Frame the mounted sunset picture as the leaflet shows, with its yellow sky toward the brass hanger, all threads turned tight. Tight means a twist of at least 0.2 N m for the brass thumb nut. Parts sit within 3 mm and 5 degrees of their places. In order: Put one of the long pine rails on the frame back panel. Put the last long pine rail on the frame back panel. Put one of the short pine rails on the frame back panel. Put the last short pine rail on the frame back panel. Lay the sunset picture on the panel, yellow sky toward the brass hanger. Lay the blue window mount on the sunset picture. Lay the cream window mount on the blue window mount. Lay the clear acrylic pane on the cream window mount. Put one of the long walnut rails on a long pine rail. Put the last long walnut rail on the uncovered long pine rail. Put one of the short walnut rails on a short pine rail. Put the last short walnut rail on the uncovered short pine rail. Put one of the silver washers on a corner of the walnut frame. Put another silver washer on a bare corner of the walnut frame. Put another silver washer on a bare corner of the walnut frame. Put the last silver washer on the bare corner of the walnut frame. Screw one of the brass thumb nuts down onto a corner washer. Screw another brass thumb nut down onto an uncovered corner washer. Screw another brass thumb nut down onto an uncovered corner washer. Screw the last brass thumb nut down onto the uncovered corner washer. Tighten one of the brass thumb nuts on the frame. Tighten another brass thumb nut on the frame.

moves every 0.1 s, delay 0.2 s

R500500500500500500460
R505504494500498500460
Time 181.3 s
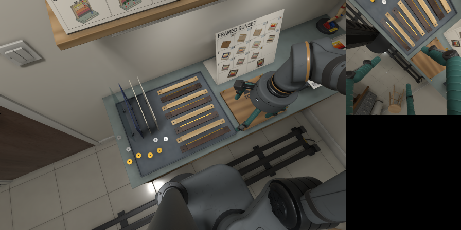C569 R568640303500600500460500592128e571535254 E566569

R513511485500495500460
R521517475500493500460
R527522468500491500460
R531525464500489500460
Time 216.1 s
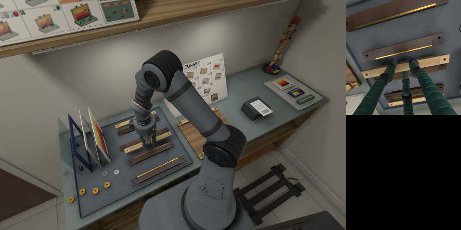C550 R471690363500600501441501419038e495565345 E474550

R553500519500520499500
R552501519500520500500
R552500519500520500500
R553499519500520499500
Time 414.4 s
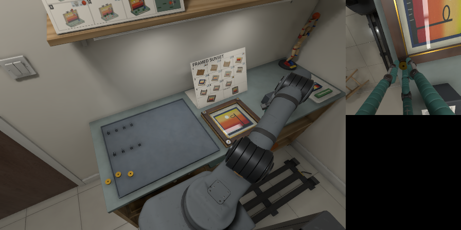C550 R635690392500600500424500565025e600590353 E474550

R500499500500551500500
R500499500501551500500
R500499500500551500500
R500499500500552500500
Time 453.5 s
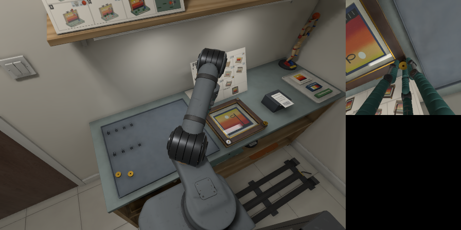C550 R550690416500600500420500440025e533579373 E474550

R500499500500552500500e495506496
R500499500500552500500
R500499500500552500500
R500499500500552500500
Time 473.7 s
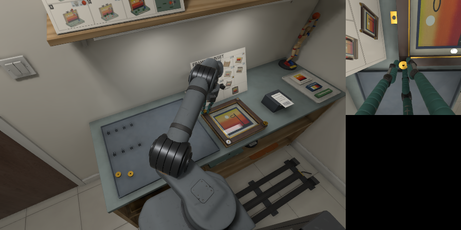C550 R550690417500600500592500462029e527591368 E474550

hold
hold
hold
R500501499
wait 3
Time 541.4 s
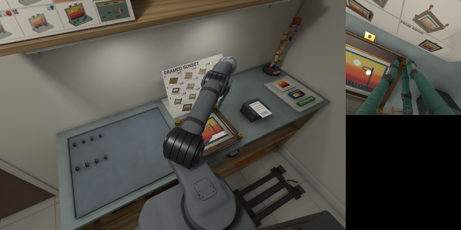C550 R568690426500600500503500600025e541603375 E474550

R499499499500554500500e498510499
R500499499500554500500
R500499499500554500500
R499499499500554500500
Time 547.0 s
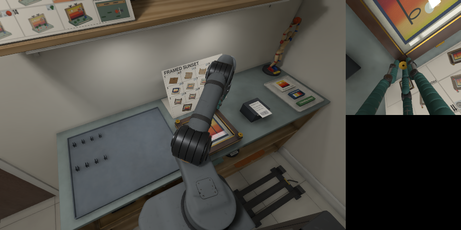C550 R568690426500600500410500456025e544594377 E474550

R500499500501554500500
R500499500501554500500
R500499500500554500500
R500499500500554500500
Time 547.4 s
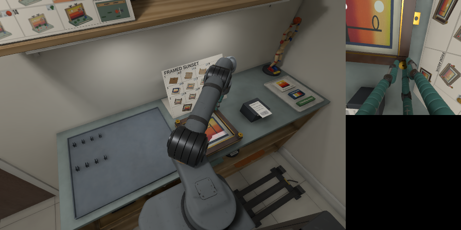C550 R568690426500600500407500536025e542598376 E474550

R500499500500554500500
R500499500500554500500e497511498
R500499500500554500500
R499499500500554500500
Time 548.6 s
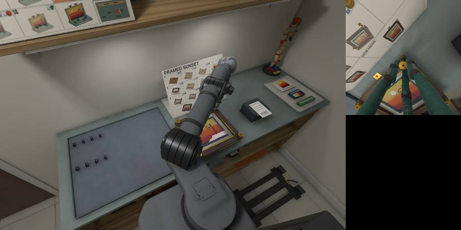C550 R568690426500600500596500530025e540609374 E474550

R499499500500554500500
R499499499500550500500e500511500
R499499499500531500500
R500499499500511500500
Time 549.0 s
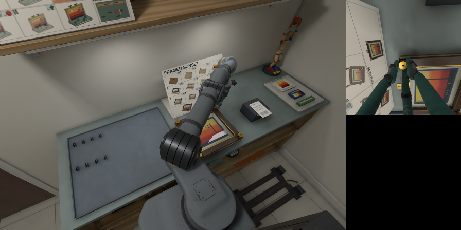C550 R568690426500600500587500450025e540613374 E474550

hold
hold
R499499499500499500510
R499499499500496500500
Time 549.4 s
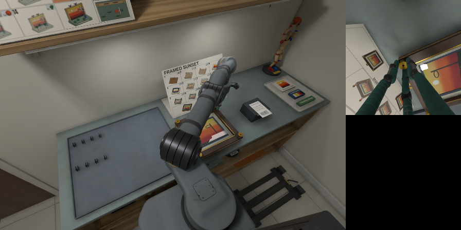C550 R568690426500600500569500428025e539615374 E474550

R500499499500477500500
R501500500500457500500
R501500500500449500500
R500500500500447500500
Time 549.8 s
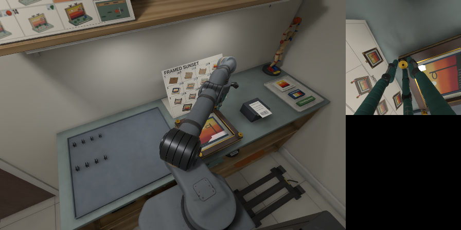C550 R568690426500600500579500439035e539614374 E474550

R500500500500447500500
R500500500500447500500e501494501
R500500500500447500500
R500500500500447500500
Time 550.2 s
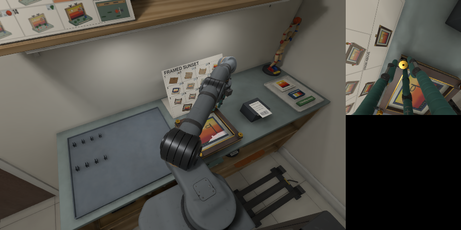C550 R568690426500600500599500514035e540609374 E474550

R500500500500447500500
R501499501500448500500
R500500500500447500500
R500500500500447500500
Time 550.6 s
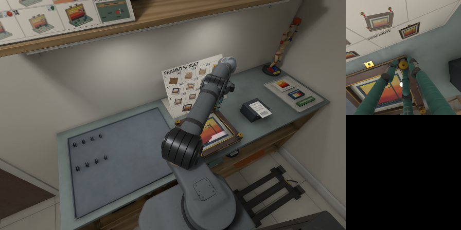C550 R568690426500600500559500581035e540606375 E474550

R500500500500448500500e500494499
R500499500500448500500
R500500499500447500500
R500499500500447500500
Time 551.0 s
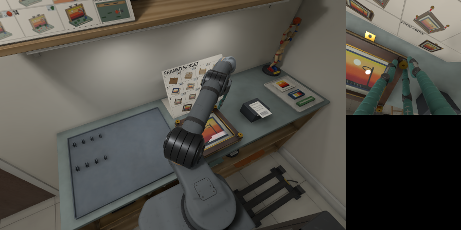C550 R568690426500600500482500598035e541602375 E474550

R500500500500447500500
R500500501500447501500
R500500500499448500500e503496503
R501500500500448500500
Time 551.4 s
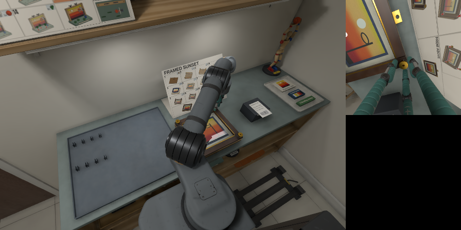C550 R568690426501600500417500555035e542597376 E474550

R499500500500447500500
R500500500500447500500
R500500500500447500500
R501500500500447500500
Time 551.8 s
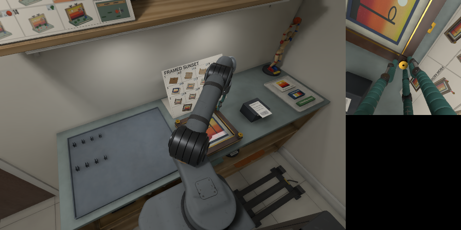C550 R568690426500600500402500478035e543595376 E474550

R500500500500447500500
R500500500500451500487e502496500
R500500500499470500500
R499500500499494500500
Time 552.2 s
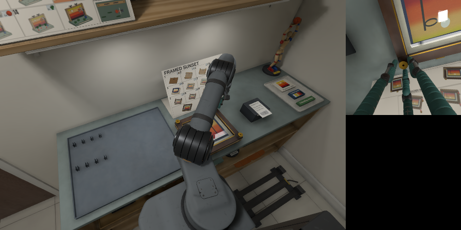C550 R568690426500600500448500414035e545591377 E474550

R500500500500522500500
R500500500500543500500
R500500500500552500500
R500500500500554500495
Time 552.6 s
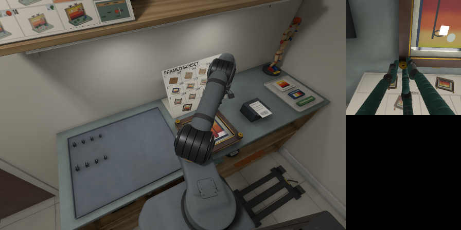C550 R568690426500600500459500409026e545591377 E474550

R500500500501554500500
R500500500501554500500e496509498
R500500500500554500500
R500500500500554500500
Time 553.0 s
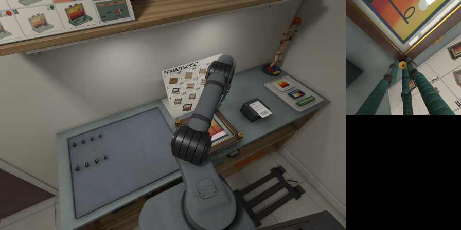C550 R568690426500600500406500466025e544594377 E474550

R500500500500554500500
R500500500500554500500
R500500500500554500500e497511498
R500500500500554500500
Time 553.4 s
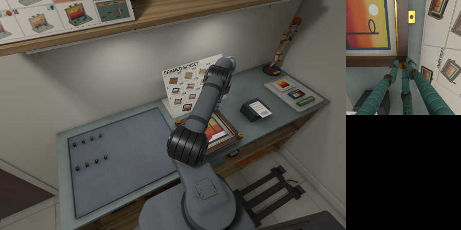C550 R568690426500600500411500546025e542597376 E474550

R500500500500554500500
R500500500500553500500
R500500500500553500500
R500499500500554500500
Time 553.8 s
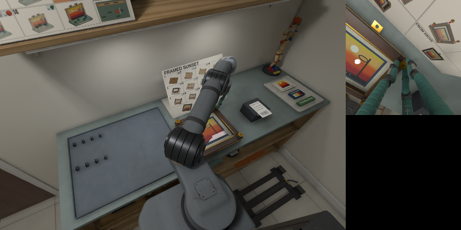C550 R568690426500600500473500596025e541602375 E474550

R500499500500554500500
R500499500500550500500e497511497
R500500500500532500500
hold
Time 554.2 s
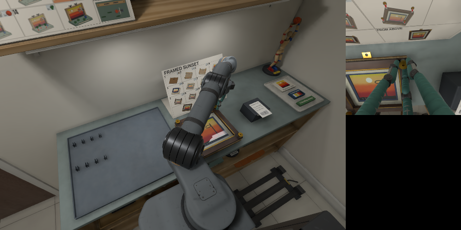C550 R568690426500600500551501586025e541605375 E474550

hold
hold
R499500500500520500500
R500500500500536500500
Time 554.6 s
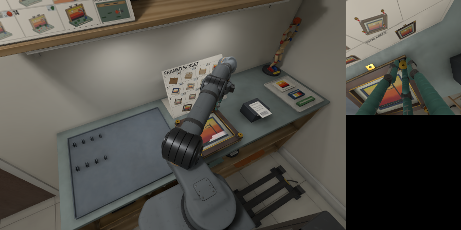C550 R568690426500600500573500569025e540607375 E474550

R500500500500527500500
R500500500500511500500
hold
hold
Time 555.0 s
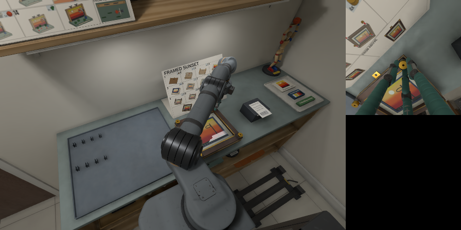C550 R568690426500600500591500542025e540609375 E474550

R500500500500501500510
hold
hold
R500500500
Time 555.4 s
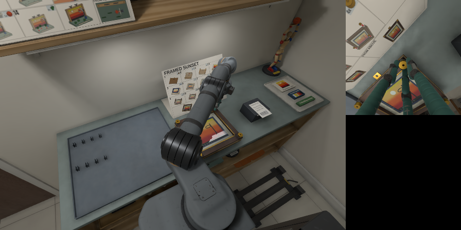C550 R568690426500600500592500540026e540609374 E474550

hold
hold
R501488497500498500500
R504478492500494500504
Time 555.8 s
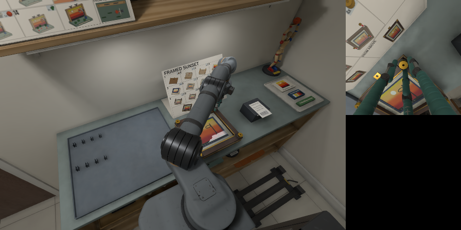C550 R568690426500600500592500539036e540609374 E474550

R511479478500482500500
R517487464500469500500
R522494457500463500500
R522498455499461500500
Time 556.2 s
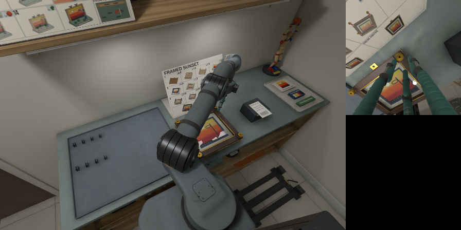C550 R571683419500600500582500557040e540603371 E474550

R523500455499461499500
R523500455499461500500e508489473
R523500454499460500500
R523500455499461500500
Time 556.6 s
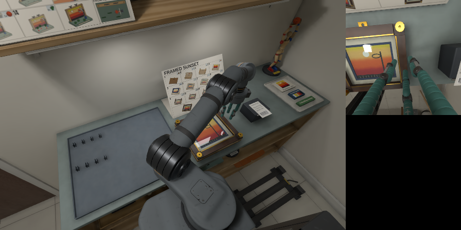C550 R581682400500600501537499593040e542594357 E474550

R522500457499463500500
R520502460498465500500
R515504470499473500500
R510506481499483500500
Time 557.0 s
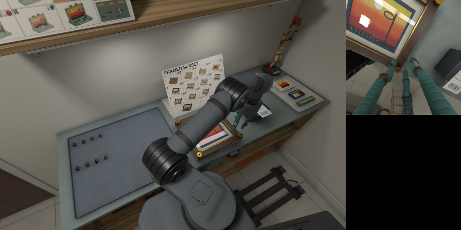C550 R590682380500600501480499598040e547589345 E474550

R504505491499492500500
hold
R500500500
hold
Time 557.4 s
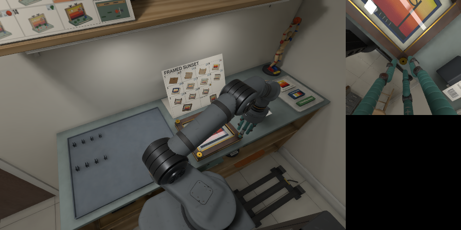C550 R594684373500600500459499591040e550587341 E474550

hold
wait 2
R499507500
R498513500
R499515500
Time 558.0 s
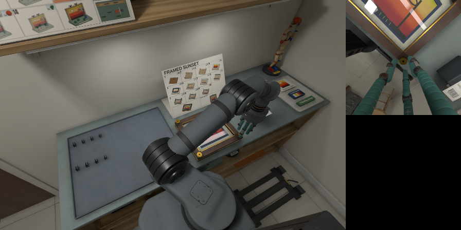C550 R594684373500600500459500591040e550587341 E474550

R500512500
R500507500
hold
hold
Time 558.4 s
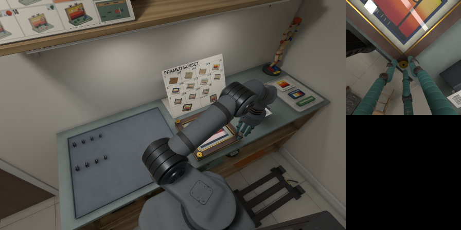C550 R593689373500600500459500591040e550591341 E474550

hold
hold
R500500500500500500482
hold
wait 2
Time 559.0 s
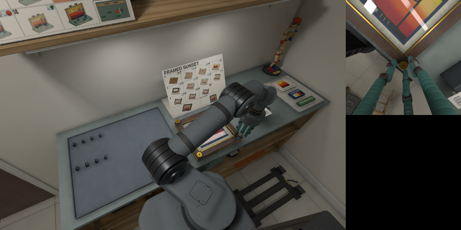C550 R593690373500600500459500591039e550591341 E474550

hold
R500500500500503500500
R500500500500517500494
R500500500500533500500e497505497
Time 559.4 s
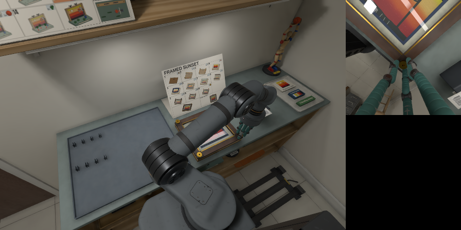C550 R593690373500600500459500591026e550591341 E474550

R500500500500540500500
R500500500500538500500
R500500500500524500500
R500500500500509500500
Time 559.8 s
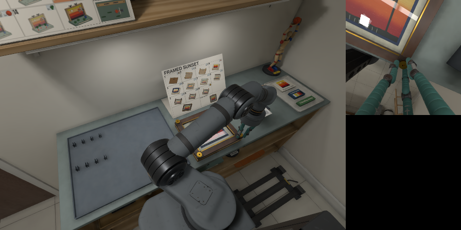C550 R593690373500600500499500600026e550593341 E474550

hold
hold
R500500500500520500500
R500500500500536500500
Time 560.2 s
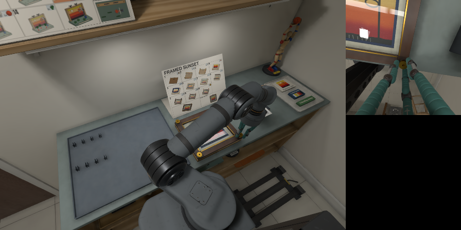C550 R593690373500600500520500598025e550593341 E474550

R500500500500527500500
hold
hold
hold
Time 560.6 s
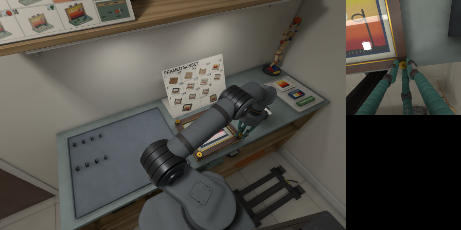C550 R593690373500600500551500586025e550593341 E474550

R500500500500509500500
R500500500500515500500
R500500500500512500500
hold
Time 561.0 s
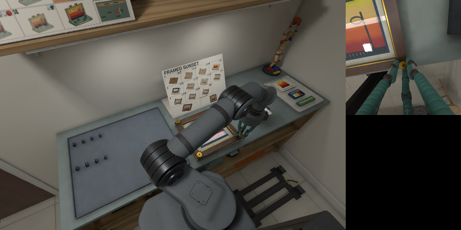C550 R593690373500600500556500583025e549593341 E474550

hold
hold
hold
R500500500500501500511
hold
